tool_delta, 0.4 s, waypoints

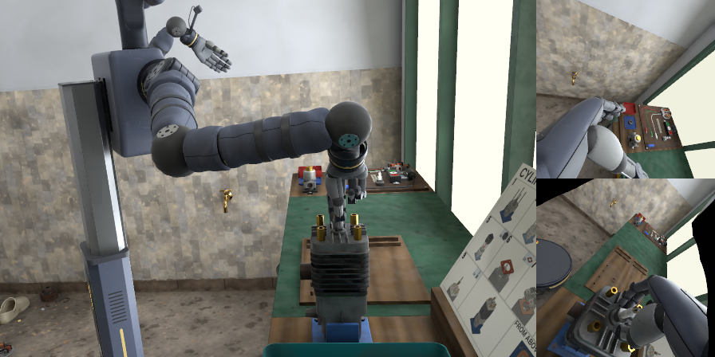R 112 314 847, 0 100 0, 9 0 100, 29, tips 15 25 124, 24 69 126, 6 68 126, -10 40 66, -21 39 59. L -158 21 1868, 82 54 -17, 1 -32 -95, 96, tips 15 12 123, 21 -106 124, 4 -106 125, -13 -107 122, -28 -104 102. Base. Camera 576, -2 26 97, 100 7 0

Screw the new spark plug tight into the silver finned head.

R500500500500500482501t500500500i500500500m500500500l500500499 L500499500 B500500500
